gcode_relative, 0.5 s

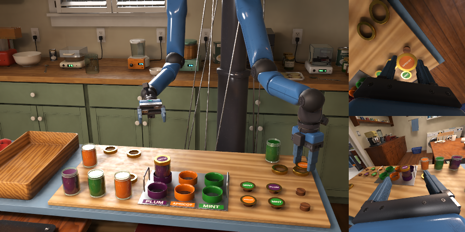R 510 113 184, 55 82 -17, 83 -56 0, 86. L 314 687 133, 0 0 -100, 25 97 0, 52. Base. Camera 1359 1242 731, -61 -71 -36, -76 66 -2

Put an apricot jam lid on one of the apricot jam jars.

T1 G91 G1 X-0.3 Y0.3 Z0.1
T2 G91 G1 X0.5 Y-0.1 Z0.9 A0.0 B0.0 C0.0 S42.7
M100 (base) 5.8 -6.3 0.0
